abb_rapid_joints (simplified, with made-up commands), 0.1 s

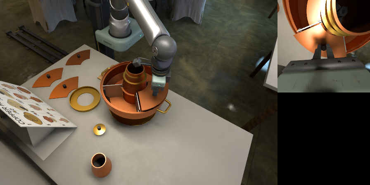R joints 51 45 24 65 -17 74 -57, 548 -391 911, 0 1 -100, -48 88 1, 17. Torso joints 409. Base. Camera 709 -803 1456, -31 53 -79, 82 57 6
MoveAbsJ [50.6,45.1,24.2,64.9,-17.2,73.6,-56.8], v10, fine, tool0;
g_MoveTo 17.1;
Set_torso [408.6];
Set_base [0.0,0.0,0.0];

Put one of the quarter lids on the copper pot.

MoveAbsJ [50.6,45.0,24.2,65.1,-17.2,73.6,-56.7], v10, fine, tool0;
g_MoveTo 0.0;
Set_base [0.2,0.0,0.0];
